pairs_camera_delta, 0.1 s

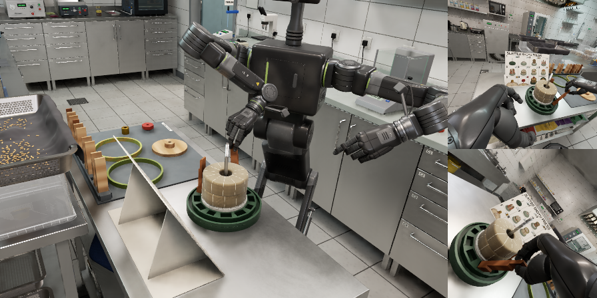R 37 -10 1283, -39 88 26, -44 7 -90, 3, tips 16 37 124, 25 55 126, 6 56 126, -10 43 56, -22 42 51. L 344 -1 1040, -43 35 83, 83 -21 52, 43, tips 15 -7 124, 15 -86 125, 6 -44 74, -10 -40 66, -22 -39 59. Base. Camera 741, 5 -89 -45

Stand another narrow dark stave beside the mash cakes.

R: position x=+2 y=+5 z=-13 rotation rx=+6.3 ry=-0.3 rz=+1.2 grip=-3 thumb thumb_x=+3 thumb_y=+22 thumb_z=-9 index index_x=-3 index_y=-11 index_z=-5 middle middle_x=-1 middle_y=-11 middle_z=-5 ring ring_x=+0 ring_y=+0 ring_z=+0 little little_x=+1 little_y=+0 little_z=+0 | L: position x=+0 y=+0 z=+0 rotation rx=+0.0 ry=+0.0 rz=-0.1 grip=-1 thumb thumb_x=+0 thumb_y=+0 thumb_z=+0 index index_x=+0 index_y=+0 index_z=+0 middle middle_x=+0 middle_y=+0 middle_z=+0 ring ring_x=+0 ring_y=+0 ring_z=+0 little little_x=+0 little_y=+0 little_z=+0 | base forward=+0 left=+0 turn_left=+0.0
